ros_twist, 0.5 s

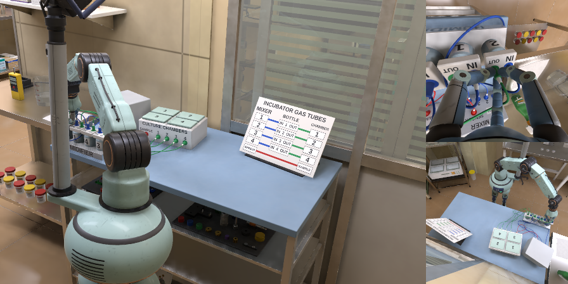R 434 613 122, 23 31 -92, 54 74 39, 7, tips 0 -12 143, 9 5 145, -10 7 146. Base. Camera -1013 -704 897, 84 35 -42, 41 -91 5

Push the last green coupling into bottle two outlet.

twist: {linear: {x: 0.000, y: -0.002, z: 0.025}, angular: {x: 0.00, y: 0.00, z: 0.00}}
gripper: {position: 0.000}
thumb: {thumb_x: 0.000, thumb_y: -0.012, thumb_z: 0.008}
index: {index_x: 0.013, index_y: 0.006, index_z: 0.013}
middle: {middle_x: -0.015, middle_y: 0.008, middle_z: 0.013}
cmd_vel: {linear: {x: 0.000, y: 0.000}, angular: {z: 0.000}}
